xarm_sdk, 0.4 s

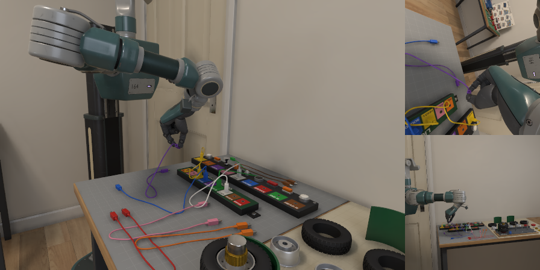R 373 -116 105, -7 35 -93, -98 -20 0, 0, tips 15 37 124, 16 58 125, 7 45 63, -10 43 56, -22 42 51. Base. Camera 810 -708 293, -50 84 -21, 86 52 3
arm.set_servo_cartesian([373.0, -116.0, 105.0, 179.9, 20.8, -78.7])
arm.set_gripper_position(0)
arm.move_thumb(15.1, 37.5, 124.4)
arm.move_index(15.8, 58.1, 125.4)
arm.move_middle(6.8, 44.9, 62.7)
arm.move_ring(-9.9, 42.9, 56.2)
arm.move_little(-21.6, 41.5, 50.6)
base.move(0.0, 0.0, 0.0)

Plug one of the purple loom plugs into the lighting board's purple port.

arm.set_servo_cartesian([407.0, -119.4, 105.4, 180.0, 9.9, -65.1])
arm.move_thumb(16.2, 44.8, 122.2)
arm.move_index(16.9, 50.3, 123.0)
arm.move_middle(6.8, 45.0, 62.7)
arm.move_ring(-10.0, 42.3, 55.6)
arm.move_little(-22.0, 41.5, 50.3)
